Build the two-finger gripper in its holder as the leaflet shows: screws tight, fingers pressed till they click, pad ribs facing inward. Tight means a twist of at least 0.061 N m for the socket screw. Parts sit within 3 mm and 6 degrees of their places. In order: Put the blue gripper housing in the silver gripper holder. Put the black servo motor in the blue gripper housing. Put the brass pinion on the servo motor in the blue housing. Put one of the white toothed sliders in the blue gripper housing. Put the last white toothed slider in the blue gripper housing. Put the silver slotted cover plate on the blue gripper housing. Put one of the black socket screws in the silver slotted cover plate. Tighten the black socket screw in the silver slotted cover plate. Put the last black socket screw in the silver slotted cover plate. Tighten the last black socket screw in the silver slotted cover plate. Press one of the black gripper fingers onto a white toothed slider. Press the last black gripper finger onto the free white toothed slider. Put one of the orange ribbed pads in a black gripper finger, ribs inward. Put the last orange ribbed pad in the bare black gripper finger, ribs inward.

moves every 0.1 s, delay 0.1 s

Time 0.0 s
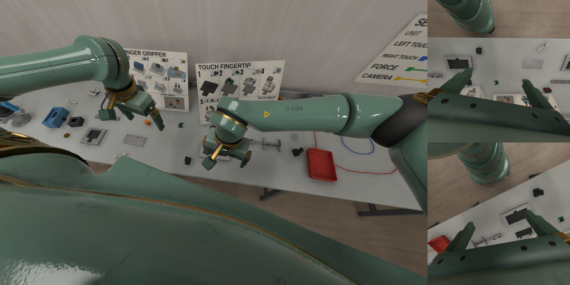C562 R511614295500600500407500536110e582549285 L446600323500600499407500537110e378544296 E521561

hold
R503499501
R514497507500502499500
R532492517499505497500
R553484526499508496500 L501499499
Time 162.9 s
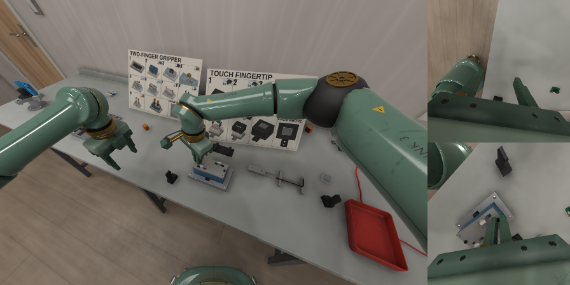C549 R487611325501600500440501580007e554536305 L427603322500600500539500592067e380566270 E500548

R501499499500561500500
R501499499500561500500
R501500500500561500500
R501500500500561499500e501512500
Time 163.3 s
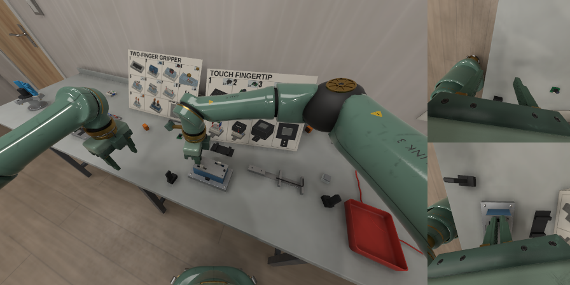C549 R488611325500600500525500597007e556538306 L427603322500600500539500592067e380566270 E500548

R501500500500561499500
R501500501500561500500
R502500501500561500500
R502500501500561499500
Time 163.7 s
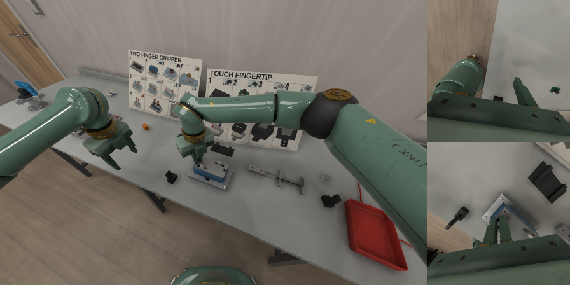C549 R487611325500600499595500532007e557544306 L427603322500600500539500592067e381566270 E500548

R502501501500561499500
R503501501501558499500
R503501500500544499500
R504501500500530499500
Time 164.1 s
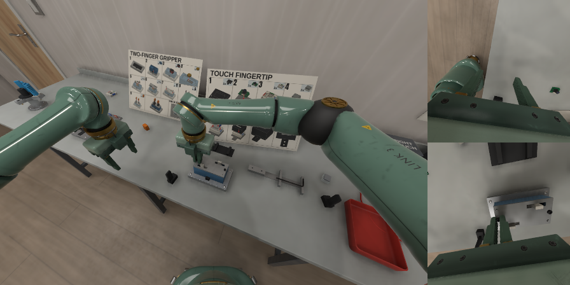C549 R487611325500600500592500461007e557547305 L427603322500600500539500592067e381566270 E500548

R504501500500523499500
R504501500500521499500
R504502500500520499500
R504502500500520499500e499508499
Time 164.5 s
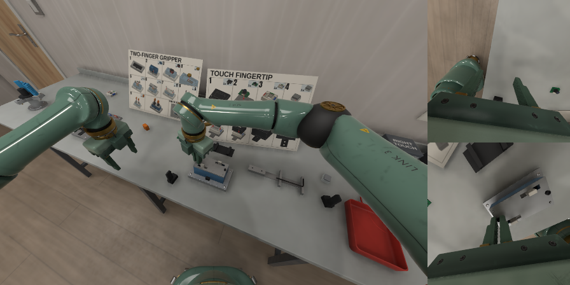C549 R487611325500600500574500432007e557549305 L427603322500600500539500592067e381566270 E500548

R504502499500520499500
R505502499499520499500
R505502499499520499500
R505502499499521498500
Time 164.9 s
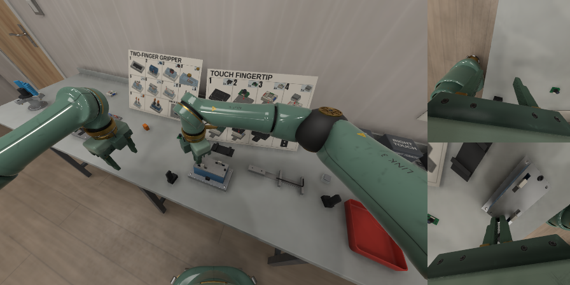C549 R487611325499600500551500414007e558552305 L427603322500600500539500592067e381566270 E500548

R505502499500521498500
R505502499500523498500
R506502499499536499500
R506502499499551499500
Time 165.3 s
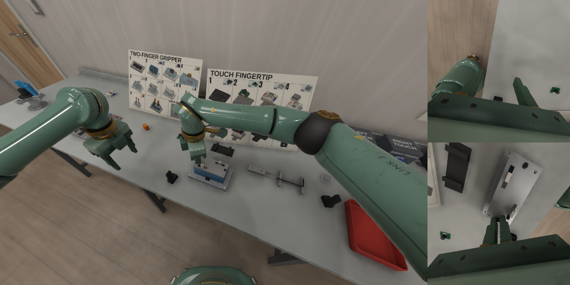C549 R487611325500600500519500402007e557554304 L427603322500600500539500592067e381566270 E500548

R506503499499559498500
R506503499499557498500
R506503498499536498500
R506503498499514498500
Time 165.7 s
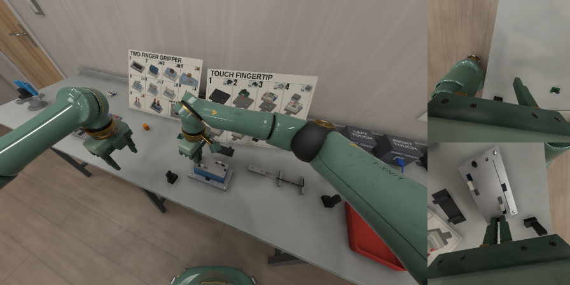C549 R487611325499600501442500419007e557560303 L427604322500600500539500592067e381566270 E500548

hold
hold
R507502497499476499514
R507502497499451498507
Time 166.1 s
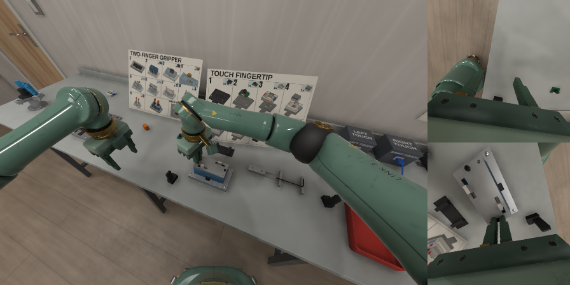C549 R487611325499600500442500418007e557560303 L427604322500600500539500592067e381566270 E500548

R506502498499439498500
R501501499499438499500
R499500499499438500500e500489502
R498500499499438501500
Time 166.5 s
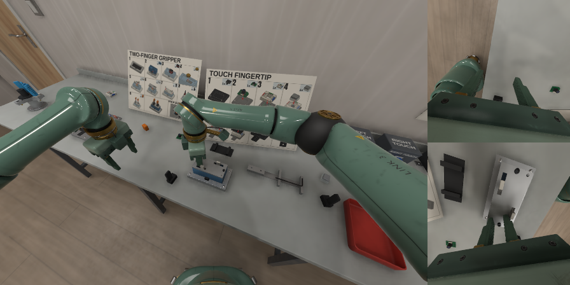C549 R488611325501600499524499403014e557554304 L427603322500600500539500592067e380566270 E500548

R499500499500439501500
R499500497500439501500
R499500497499438500500
R500500497499439500500
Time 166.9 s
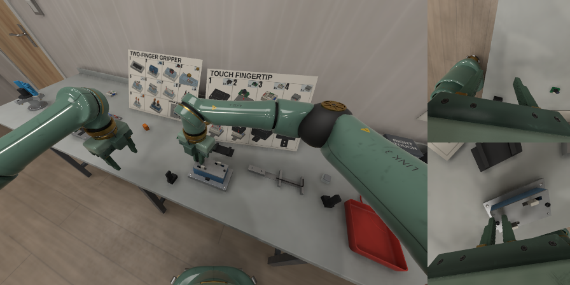C549 R488612325501600500590499457014e558549305 L427604322500600500539500592067e381566270 E500548

R501499497499439500500
R502499498499439500500
R502499499499439500500
R502499500500439501500
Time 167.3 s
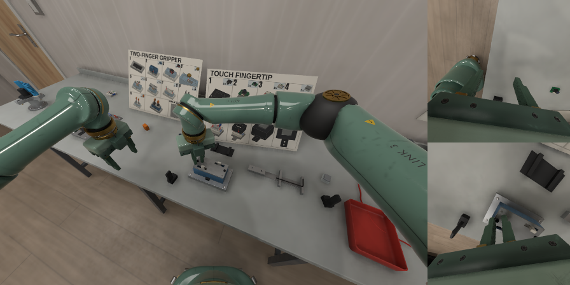C549 R488612325502600499585499553014e556543306 L427603322500600500539500592067e381566270 E500548

R501499500500440501500
R500499499500439501500
R499499499500439501500
R497500499499438501500e497495500
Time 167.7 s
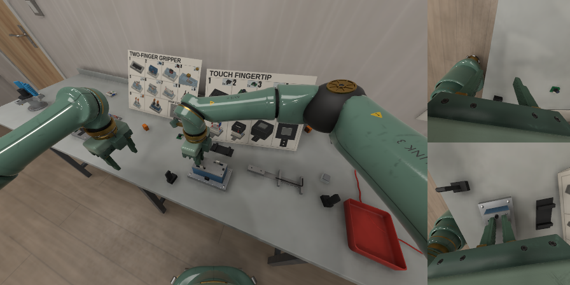C549 R488612325501600499513500599014e556538306 L427603322500600500539500592067e380566270 E500548

R499499500500439500500
R500499500500439500500
R500499500500438501500
R499501498500437501500
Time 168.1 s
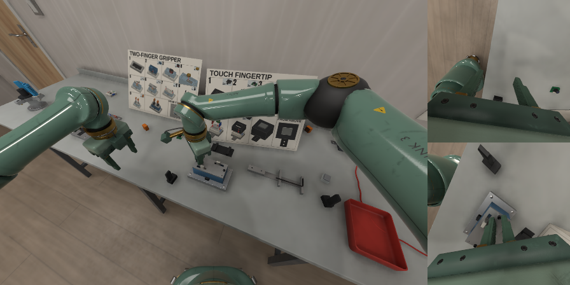C549 R488611325501600499443502582014e555536306 L427603322500600500539500592067e380566270 E500548

R500501499500460500500
R501500498500488500486
R501499498500522500500
R503501498500547499500
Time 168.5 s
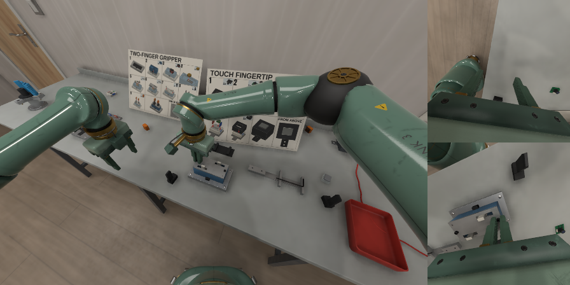C549 R488611325501600500414501552007e554534305 L427603322500600500539500592067e381566270 E500548

R503500498500559499500
R503500498500563499500e505510500
R503500498500563499500
R503501499500563499500
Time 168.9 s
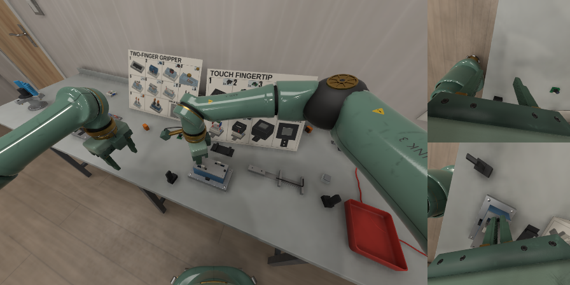C549 R488612325501600500480500598007e555537305 L427604322500600500539500592067e381566270 E500548

R502501499500562499500
R503501500500563499500
R503500500500563499500
R503500500500560499500
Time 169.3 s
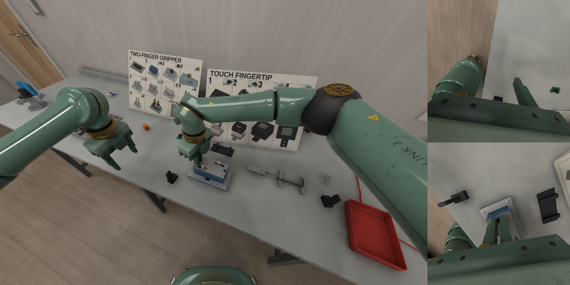C549 R488612325500600499564500577007e556541306 L427604322500600500539500592067e381566270 E500548

R504500500500546499500
R504500500500532499500
R504500500500524499500
R504500501500522498500
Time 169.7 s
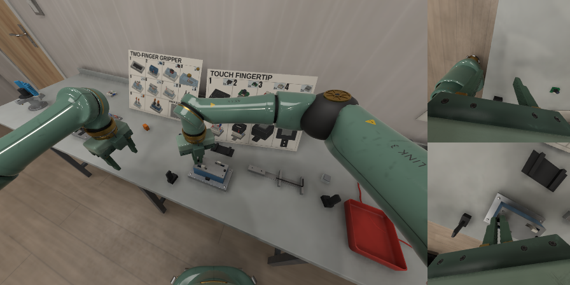C549 R487612325500600499596501529007e557544305 L427604322500600500539500592067e381566270 E500548

R505501501500521498500
R505501501500524498500e502507500
R505501501500539498500e503511499
R505501501500551498500
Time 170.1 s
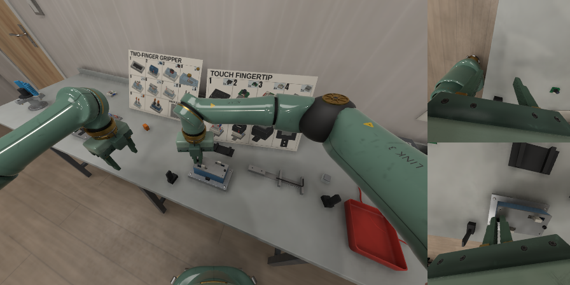C549 R487611325500600499600500497007e557545305 L427603322500600500539500592067e381566270 E500548

R505501500500545498500
R506501500500531498500
R506501500500524498500
R506502500500522498500
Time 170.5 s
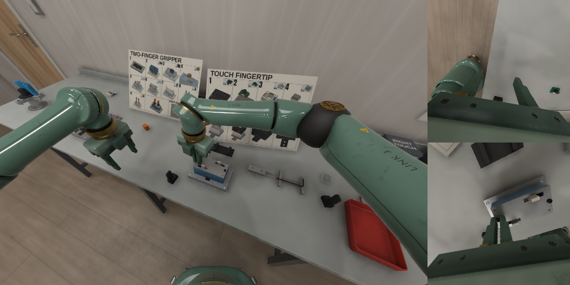C549 R487611325500600499583500445007e557549305 L427604322500600500539500592067e381566270 E500548

R506502500500522498500
R507502500500522498500
R507502500500522498500
R507502500500523498500
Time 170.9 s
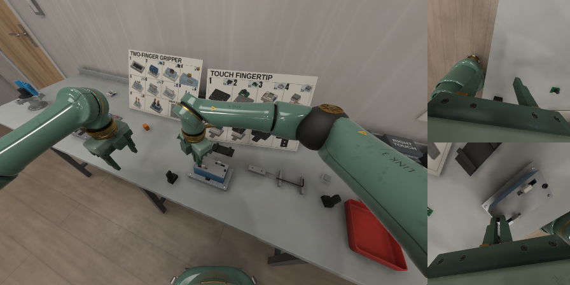C549 R487611325500600500564500423007e558551305 L427604322500600500539500592067e381566270 E500548

R507502500500523498500
R507502500499522498500
R507502500499522498500
R507502500499522498500
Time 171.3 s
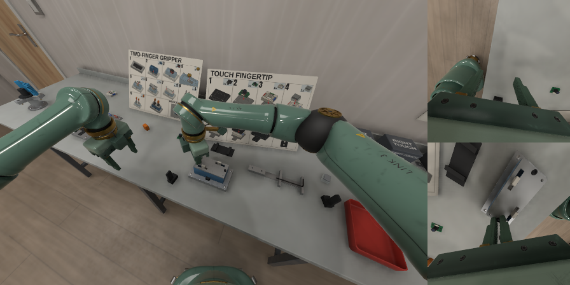C549 R487611325499600500538500408007e558553304 L427604322500600500539500592067e381566270 E500548

R507502499500522498500
R508502499500522498500
R508503499499522498500
R508503499499523497500
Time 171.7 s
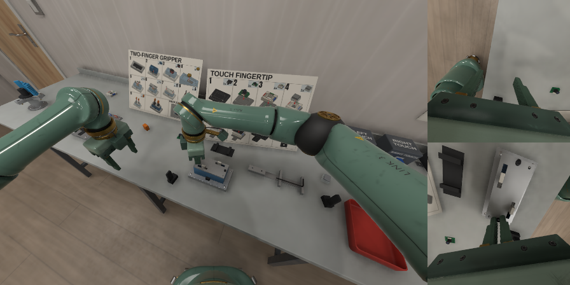C549 R487611325499600500510500401007e558555304 L427604322500600500539500592067e381566270 E500548

R508503499499523497500
R502499499500493501500
hold
R502499500
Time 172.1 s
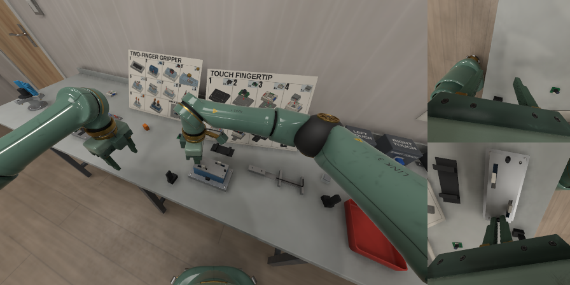C549 R486611325498600500505500400007e558556304 L427604322500600500539500592067e381566270 E500548

R502500500
hold
hold
R503500500500510498500
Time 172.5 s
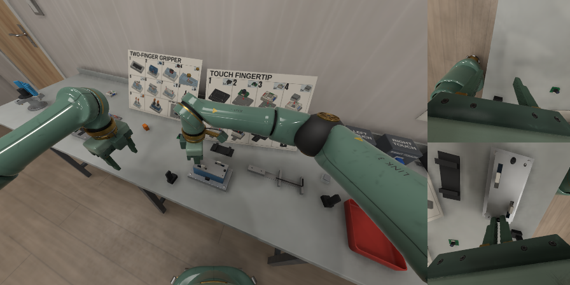C549 R486611325498600500506500400007e558555304 L427604322500600500539500592067e381566270 E500548

R504501501499520497500
R504501501499524497500
R504500500500522498500
R504500500500514499500
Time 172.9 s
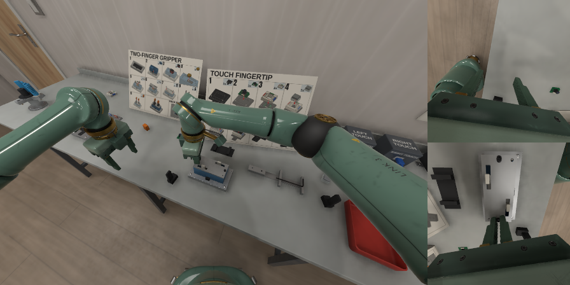C549 R487611325500600500482500402007e557556304 L427604322500600500539500592067e381566270 E500548

R503500500500506499500
hold
hold
R504500500500479500514
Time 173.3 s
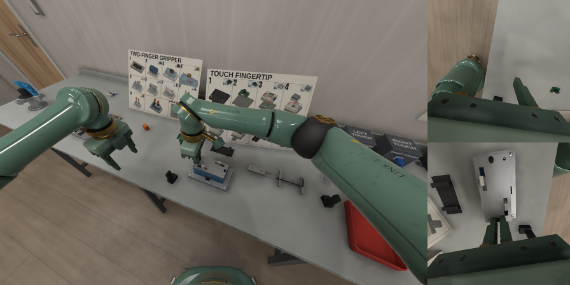C549 R486611325500600500474500403007e556557304 L427604322500600500539500592067e381566270 E500548

R505500500500457500507
R505500501500446500500
R501499500500444500500
R500499500500444500500
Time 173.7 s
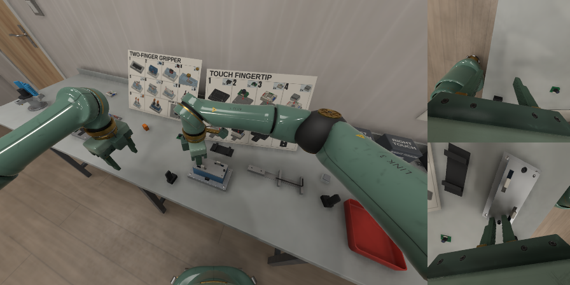C549 R487612325500600500534500406014e557553304 L427603322500600500539500592067e380566270 E500548

R500499499500444500500
R500499500500444500500
R500499500500444500500
R500499499500444501500
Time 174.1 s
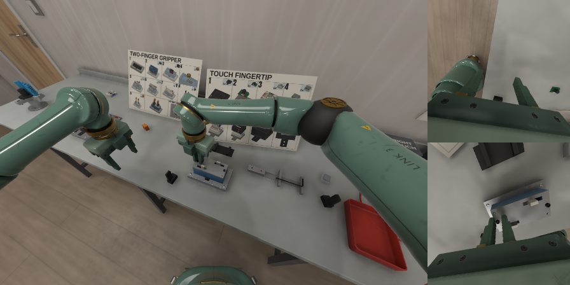C549 R488612325501600500595499469014e556546305 L427604322500600500539500592067e380566270 E500548

R500499499500444501500
R500499499500444500500
R500499499500444500500e498493500
R500499500500444501500
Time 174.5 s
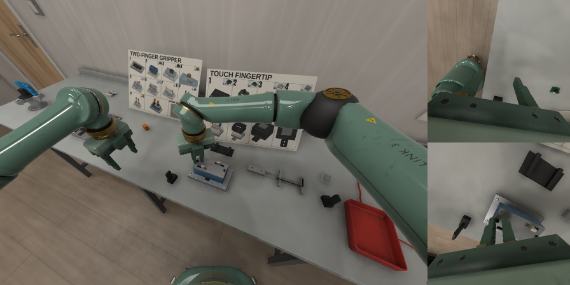C549 R487612325501600500592499539014e556543306 L427604322500600500539500592067e380566270 E500548

R500499500500444501500
R500499500500443500500
R500499499500444500500
R500500499500444500500
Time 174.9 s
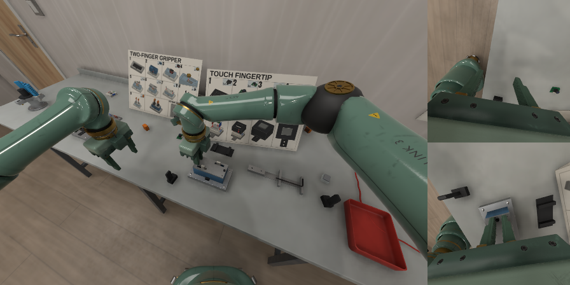C549 R488612325501600500534500594014e555540306 L427604322500600500539500592067e381566270 E500548

R500500499500444501500
R500499500500445501500
R500499500500444500500
R500499500500444500500
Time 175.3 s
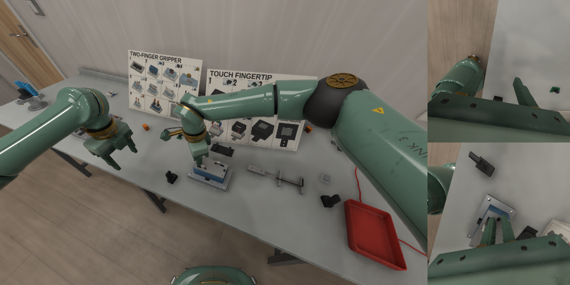C549 R488612325501600500455501589014e555536305 L427604322500600500539500592067e380566270 E500548

R500499499500448500500
R500499499500466500500
R500499500500490500486
R500500500500523500500
